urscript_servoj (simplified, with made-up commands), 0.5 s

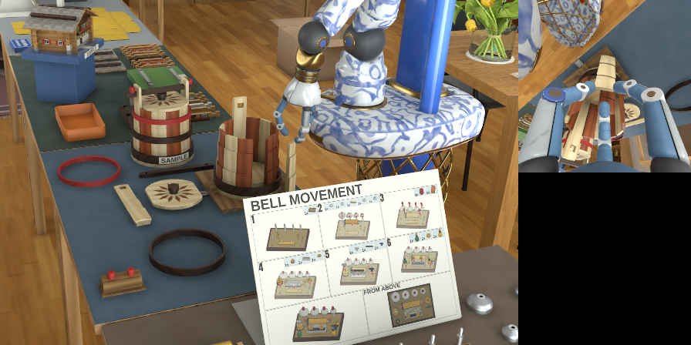R joints -89 26 -70 135 27 40 -13, 347 110 188, 4 -13 -99, 98 22 1, 32, tips 0 -24 146, 20 12 146, -21 12 146. Torso joints 580. Base. Camera 1337 1449 899, -50 -75 -44, -84 53 4
servoj([-1.5471, 0.4580, -1.2205, 2.3490, 0.4647, 0.6935, -0.2277])
rq_move(198)
set_thumb([0.000, -0.024, 0.146])
set_index([0.020, 0.012, 0.146])
set_middle([-0.021, 0.012, 0.146])
set_torso([0.580])
set_base([0.000, 0.000, 0.0000])

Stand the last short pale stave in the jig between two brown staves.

servoj([-1.4090, 0.4165, -1.1857, 2.3636, 0.6018, 0.7108, -0.2410])
rq_move(193)
set_thumb([0.000, -0.025, 0.147])
set_index([0.022, 0.013, 0.147])
set_middle([-0.022, 0.013, 0.146])
set_base([0.000, 0.000, -0.0001])
